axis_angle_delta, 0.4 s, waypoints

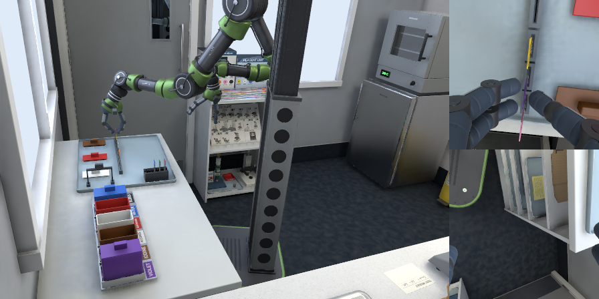R 225 -176 128, 35 18 -92, 87 30 39, 126, tips 0 -75 146, 12 74 147, -12 74 147. L 612 -28 87, -6 -2 -100, 94 34 -7, 8, tips 0 13 145, 12 -12 146, -12 -13 146. Base. Camera 136 1503 746, -2 -90 -43, -100 -1 7

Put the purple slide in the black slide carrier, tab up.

right position: 0.0 0.0 0.0; rotation: -0.39 -0.92 0.07 0.1; index: 0.0 0.0 0.0; middle: 0.0 0.0 0.0
left position: 0.1 0.0 -0.6; gripper: 0.0; thumb: 0.0 -0.7 0.0; index: 0.0 0.7 0.0; middle: 0.0 0.6 0.0
base: 0.0 0.0 0.0
